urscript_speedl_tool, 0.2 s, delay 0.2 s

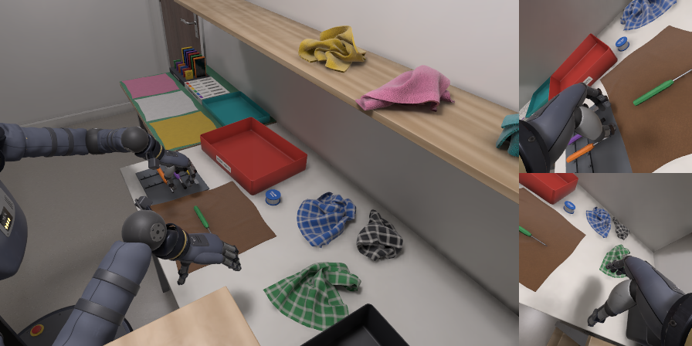R -108 636 456, 0 100 0, 87 0 49, 96, tips 15 -12 123, 21 106 124, 4 106 125, -13 107 122, -28 104 102. L -243 710 835, 0 100 0, -86 0 -50, 33, tips 15 -23 124, 24 -71 125, 6 -71 125, -10 -41 66, -22 -39 60. Base. Camera 1588, 1 62 78, 100 -1 0

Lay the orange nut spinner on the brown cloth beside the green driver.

speedl(in_tool([0.000, 0.000, 0.000, 0.00, 0.00, 0.00]), a=5) # right
rq_move(0) # right
set_thumb([0.000, 0.000, 0.000]) # right
set_index([0.000, 0.000, 0.000]) # right
set_middle([0.000, 0.000, 0.000]) # right
set_ring([0.000, 0.000, 0.000]) # right
set_little([0.000, 0.000, 0.000]) # right
speedl(in_tool([-0.165, 0.035, 0.001, 0.01, 0.01, -0.04]), a=5) # left
rq_move(167) # left
set_thumb([0.000, 0.000, 0.000]) # left
set_index([0.000, 0.000, 0.000]) # left
set_middle([0.000, 0.000, 0.000]) # left
set_ring([0.000, 0.000, 0.000]) # left
set_little([0.000, 0.000, 0.000]) # left
set_base([0.000, 0.000, 0.00])
